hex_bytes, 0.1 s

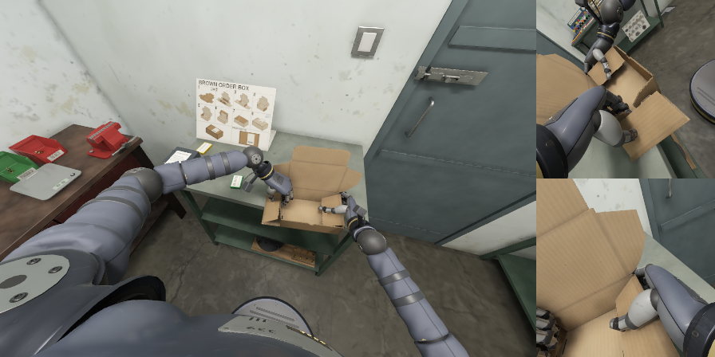R 235 591 385, -64 49 59, 67 -2 74, 80, tips 15 -1 124, 21 95 126, 4 94 125, -12 95 121, -28 96 107. L 46 595 384, 1 100 1, -96 0 29, 26, tips 15 -19 125, 21 -60 126, 4 -61 126, -12 -60 122, -28 -60 110. Base. Head 15 50. Camera 1474, 0 77 64, 100 0 0

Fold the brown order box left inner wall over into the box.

8008008008008008002FD8008008008008008008008008008008008008008008008058098028CB7FE80EE4880D78A7CD7FB8377E98068217F27FE81F7FD8078117FC800800800800800
